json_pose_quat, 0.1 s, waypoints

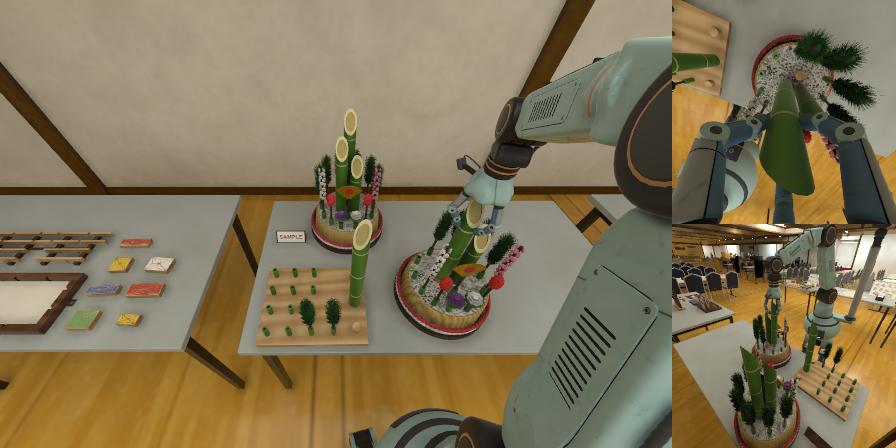R 413 -191 367, 0 0 -100, -29 -96 0, 36, tips 0 -26 146, 22 14 146, -22 13 145. Base. Camera 49 197 817, 67 -11 -73, -16 -99 0
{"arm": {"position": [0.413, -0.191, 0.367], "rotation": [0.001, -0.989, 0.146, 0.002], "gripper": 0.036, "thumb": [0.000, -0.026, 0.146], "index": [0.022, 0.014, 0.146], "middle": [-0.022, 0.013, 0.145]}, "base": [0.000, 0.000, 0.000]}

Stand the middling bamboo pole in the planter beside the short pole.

{"arm": {"position": [0.414, -0.191, 0.360], "gripper": 0.022, "thumb": [0.000, -0.012, 0.140], "index": [0.004, 0.002, 0.136], "middle": [-0.005, 0.004, 0.138]}}
